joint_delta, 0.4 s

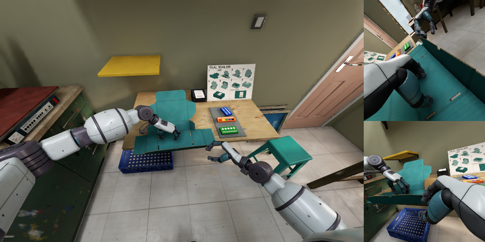R joints -5 45 -8 122 68 -20 15, 497 -193 850, 21 73 -64, 96 -2 29, 28, tips 21 34 153, 30 82 155, 6 82 155. L joints 74 40 -77 94 90 -53 -53, 646 46 823, 7 -2 -100, 7 100 -1, 66, tips 22 -15 153, 30 -99 154, 6 -105 154. Torso joints 517. Base. Head -4 47. Camera 165 -6 1489, 68 -5 -73, -7 -100 0

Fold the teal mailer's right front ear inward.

R602523471406630431548501t500500500i500500500m500501500 L493498498492497508490507t499504500i500495500m500500500 T499 B500500500
